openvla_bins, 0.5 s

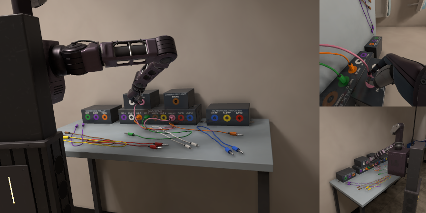R -110 -21 1381, 36 52 77, -91 0 42, 2, tips 13 29 104, 13 49 106, 6 38 54, -8 35 48, -18 35 44. Base. Camera 363, -8 -98 -19

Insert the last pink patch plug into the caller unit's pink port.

129 128 130 129 128 128 0 128 128 128 128 128 128 128 128 128 128 128 128 128 128 128 128 128 128
